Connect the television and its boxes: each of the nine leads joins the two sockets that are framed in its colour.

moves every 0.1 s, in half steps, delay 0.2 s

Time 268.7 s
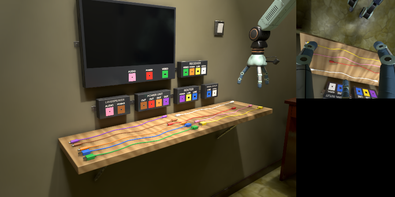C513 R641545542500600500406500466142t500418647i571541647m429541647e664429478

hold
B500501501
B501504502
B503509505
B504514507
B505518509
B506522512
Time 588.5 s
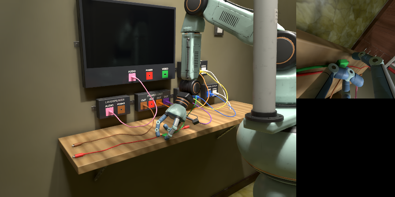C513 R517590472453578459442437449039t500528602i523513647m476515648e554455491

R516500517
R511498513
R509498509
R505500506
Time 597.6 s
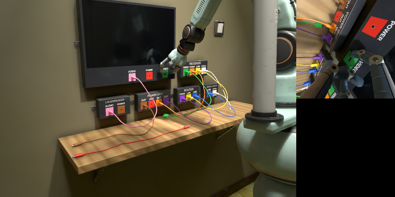C513 R526530538461574555459433562038t500528602i526509646m475508645e585416462

hold
Rm502500500
Ri499500500
Rm501500500
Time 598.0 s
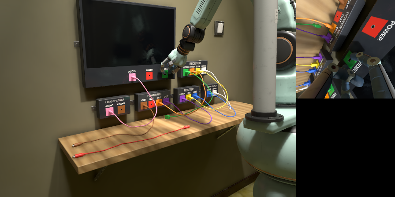C513 R526530538461574555459433562032t500528602i519510647m481510647e585416462

hold
R502500498
R512506483500502498500
R526512463502502498500
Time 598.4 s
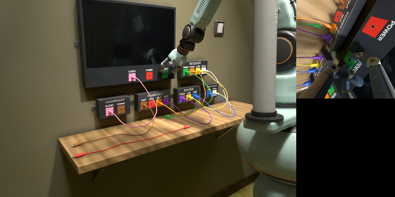C513 R526530538461574555459433562031t500528602i519510647m482510647e585416462

R523508466502500498500
R511502485
hold
hold
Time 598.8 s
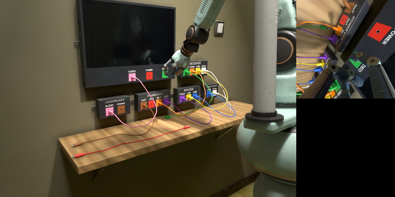C513 R530531532462574555459433562031t500528602i519510647m482510647e587415459

hold
hold
R508510479498496498500
R514524460498490498500
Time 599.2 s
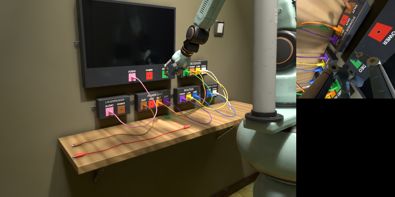C513 R530531532462574555458433562031t500528602i519510647m482510647e587415459

R508538455496480496500
R500546460493472495500
R505554465491468493500
R515554470491466493500
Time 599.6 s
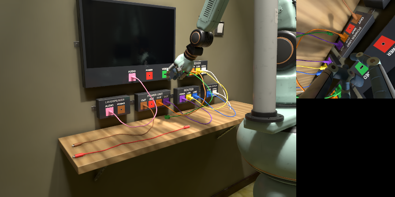C513 R531538524459577549450436558031t500528602i519510647m482510647e587415459

R533552473493466493500
R550546475493466493500
R558538480493466491500
R563532486495464490500
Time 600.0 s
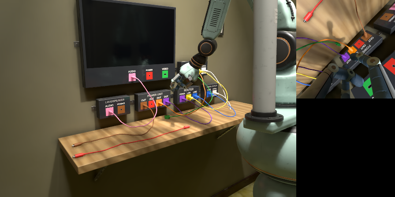C513 R536549517453581534434442547031t500528602i519510647m482510647e585418467

R558526492495464490500
R554524497495464488500
R546528501497466488500
R540536502499468490500
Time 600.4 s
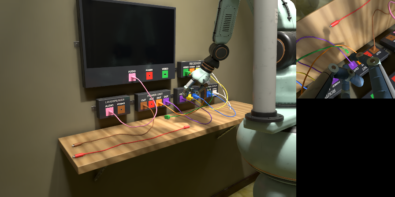C513 R549556514452586517420449530031t500528602i519510647m482510647e589421474

R528544503499476492500
R516546502500486496500
R504530502500494498500
hold
